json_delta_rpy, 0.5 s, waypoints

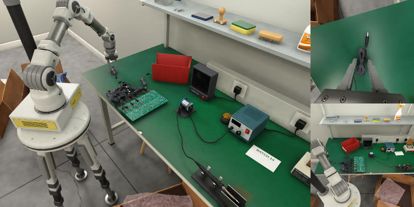R 155 537 14, 0 0 -100, 90 44 0, 32. Camera 583 -705 800, -8 76 -65, 99 11 -1

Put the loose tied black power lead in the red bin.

{"arm": {"position": {"x": -0.6, "y": -0.1, "z": -0.1}, "grip": 0.00}}
